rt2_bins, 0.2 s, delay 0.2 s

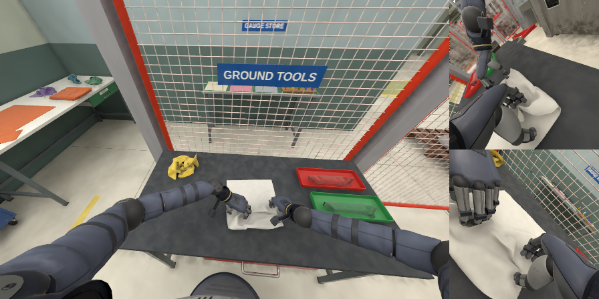R 459 -212 867, 2 0 -100, 95 31 2, 37, tips 15 21 124, 21 73 125, 4 73 125, -13 72 122, -27 74 109. L 428 -30 867, 0 -4 -100, 17 99 -4, 56, tips 15 -12 124, 21 -82 125, 4 -83 125, -13 -83 121, -28 -85 109. Base. Head 5 45. Camera 131 7 1609, 70 6 -71, 9 -100 0

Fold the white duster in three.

0 129 128 128 128 128 118 159 128 128 128 128 128 128 128 128 128 128 128 128 128 128 128 129 130 128 128 128 122 106 127 129 128 128 128 128 128 128 128 128 128 128 128 128 128 128 128 128 128 128
